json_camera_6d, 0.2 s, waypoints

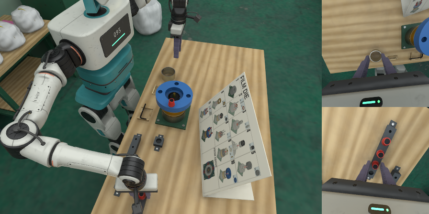R -71 327 746, 3 61 79, -100 2 2, 39. L 84 -279 1019, 3 62 79, -25 77 -59, 46. Base. Camera 824, -3 -61 -79
{"right": {"position": [-0.071, 0.327, 0.746], "rotation": [0.001, 0.792, -0.610, -1.000, 0.018, 0.022], "gripper": 0.039}, "left": {"position": [0.084, -0.279, 1.019], "rotation": [0.967, 0.184, -0.176, -0.253, 0.766, -0.591], "gripper": 0.046}, "base": [0.000, 0.000, 0.000]}

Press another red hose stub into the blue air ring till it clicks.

{"right": {"position": [-0.071, 0.326, 0.746], "rotation": [0.001, 0.792, -0.610, -1.000, 0.018, 0.022], "gripper": 0.000}, "left": {"position": [0.084, -0.279, 1.019], "rotation": [0.967, 0.184, -0.176, -0.253, 0.766, -0.591], "gripper": 0.046}, "base": [0.000, 0.000, 0.000]}
